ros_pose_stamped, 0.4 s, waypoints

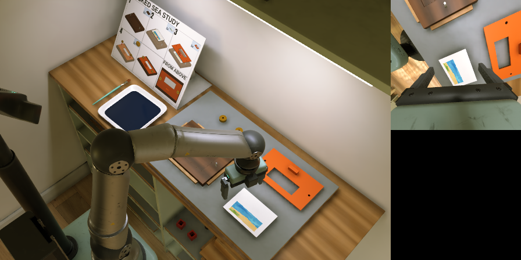R 423 -145 114, 0 1 -100, 95 -31 0, 110. Base. Camera -104 -497 1203, 42 44 -79, 73 -69 0
pose: {position: {x: 0.4234, y: -0.1448, z: 0.1142}, orientation: {x: -0.809, y: -0.588, z: -0.003, w: 0.001}}
gripper: {position: 0.1100}
base: {forward: 0.0000, left: 0.0000, turn_left: 0.000}

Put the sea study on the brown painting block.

pose: {position: {x: 0.4166, y: -0.1929, z: 0.0826}, orientation: {x: -0.709, y: -0.705, z: -0.001, w: -0.001}}
base: {forward: 0.0000, left: -0.0001, turn_left: 0.000}
